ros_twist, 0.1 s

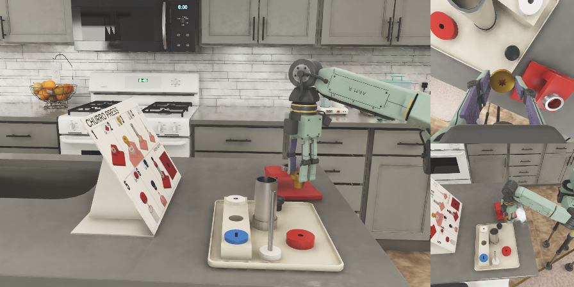R 644 252 112, 1 0 -100, 64 -77 0, 48. Base. Camera 643 1209 400, 22 -95 -23, -97 -23 1

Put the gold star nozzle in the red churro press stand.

twist: {linear: {x: 0.047, y: -0.242, z: 0.089}, angular: {x: 0.00, y: 0.00, z: 0.00}}
gripper: {position: 0.043}
cmd_vel: {linear: {x: 0.000, y: 0.000}, angular: {z: 0.00}}
